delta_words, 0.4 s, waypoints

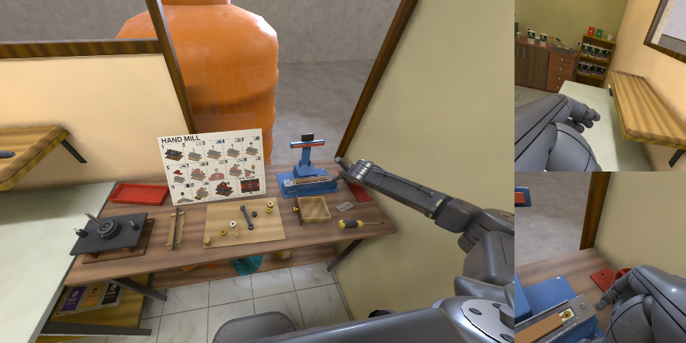R 351 558 503, -31 90 30, 77 5 64, 23, tips 13 15 104, 13 64 106, 5 36 63, -8 34 55, -18 33 50. L -467 187 198, -36 56 74, 90 0 44, 81, tips 13 10 103, 18 -89 104, 3 -89 105, -11 -90 102, -24 -88 86. Base. Head -9 46. Camera 668, 0 72 70, 100 0 0

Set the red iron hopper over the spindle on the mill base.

R right 119 down 12 away 28 tipnear 1 cw 16 tipright 4 close 1t500500500i500500500m500500500r500499500l500500500 L right 0 B500500500
